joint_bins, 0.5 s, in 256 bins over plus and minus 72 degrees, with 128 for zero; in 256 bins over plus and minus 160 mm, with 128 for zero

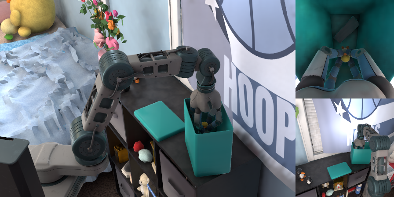R joints 81 -21 20 84 -1 76 -127, 290 -519 121, 0 0 -100, 38 93 1, 20, tips 0 -17 156, 18 0 161, 0 22 163, -20 0 162. Torso joints 582. Camera -782 -682 1051, 76 26 -60, 27 -96 -7

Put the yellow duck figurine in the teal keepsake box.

133 134 136 143 97 103 144 8 128 128 128 128 128 128 128 128 128 128 128 128 128
